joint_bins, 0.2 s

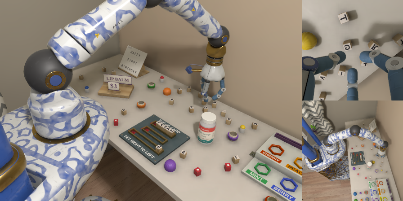R joints 30 55 -7 74 8 51 -28, 530 -321 801, -1 0 -100, 98 -20 -1, 27, tips 0 -21 147, 19 11 146, -19 11 146. Torso joints 506. Base. Camera -340 -463 1361, 75 34 -56, 42 -91 0

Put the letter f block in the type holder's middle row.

132 146 133 95 122 143 109 50 128 128 128 128 128 128 128 128 128 128 128 128 128
